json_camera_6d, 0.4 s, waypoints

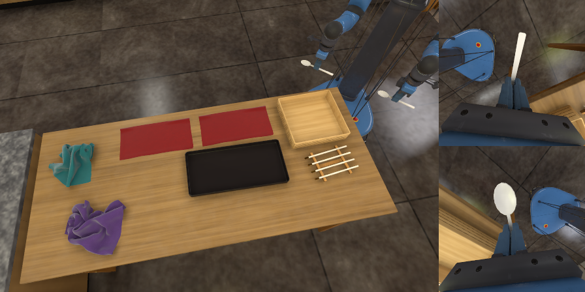R 513 -419 1319, 2 44 90, 52 -77 37, 7. L 859 -233 1220, 2 44 90, -53 77 -36, 7. Base. Camera 1121, -2 -44 -90
{"right": {"position": [0.513, -0.419, 1.319], "rotation": [-0.856, -0.456, 0.245, 0.517, -0.772, 0.370], "gripper": 0.007}, "left": {"position": [0.859, -0.233, 1.220], "rotation": [0.850, 0.465, -0.246, -0.526, 0.769, -0.364], "gripper": 0.007}, "base": [0.000, 0.000, 0.000]}

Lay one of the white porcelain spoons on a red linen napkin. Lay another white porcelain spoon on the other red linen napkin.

{"right": {"position": [0.513, -0.418, 1.318], "rotation": [-0.851, -0.466, 0.243, 0.525, -0.768, 0.368], "gripper": 0.004}, "left": {"position": [0.859, -0.232, 1.220], "rotation": [0.850, 0.465, -0.246, -0.526, 0.769, -0.363], "gripper": 0.004}, "base": [0.003, -0.106, 0.141]}
